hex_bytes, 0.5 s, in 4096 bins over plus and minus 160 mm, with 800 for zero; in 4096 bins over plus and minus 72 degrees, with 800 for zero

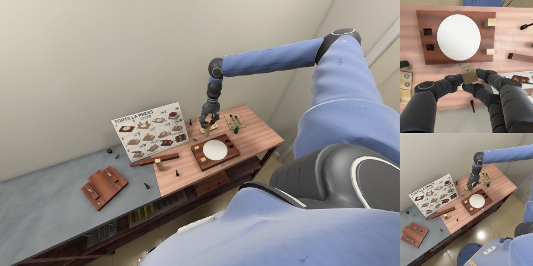R 55 630 623, -8 99 -6, -94 -10 -33, 7, tips 0 -16 175, 15 27 179, -15 2 171. Base. Head -30 49. Camera 1707, 0 76 66, 100 0 0

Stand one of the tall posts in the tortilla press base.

A1C2807B07DE81194BFFF800800800800800800800800800800800800800800
